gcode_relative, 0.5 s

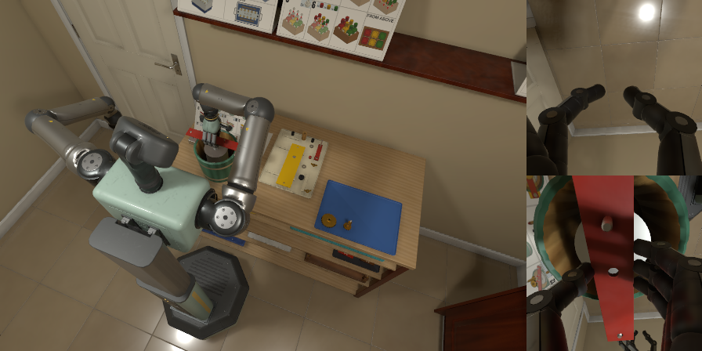R 504 59 250, -1 0 -100, -100 0 1, 39, tips 0 -30 145, 23 27 147, 0 26 147, -23 27 147. L 420 545 52, 1 1 -100, -99 15 -1, 19, tips 0 19 145, 23 -102 129, 0 -17 147, -23 -103 129. Base. Camera -236 -436 1327, 50 17 -85, 36 -93 3

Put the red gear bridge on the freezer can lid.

T1 G91 G1 X-0.5 Y0.2 Z-11.3 A0.0 B0.0 C0.0 S23.9
T2 G91 G1 X0.0 Y0.0 Z0.0 A0.0 B0.0 C0.0 S19.1
